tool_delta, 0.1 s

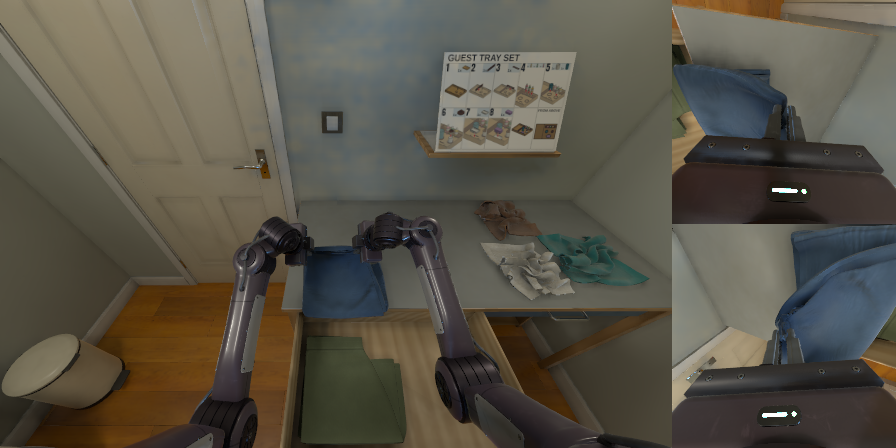R 68 543 463, -26 85 46, 5 49 -87, 8. L -88 540 453, 20 85 49, -5 -49 87, 8. Base. Head 0 43. Camera 1514, 0 68 73, 100 0 0

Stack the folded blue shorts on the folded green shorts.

R509484527491502501499 L505515527509502498497 B500500500
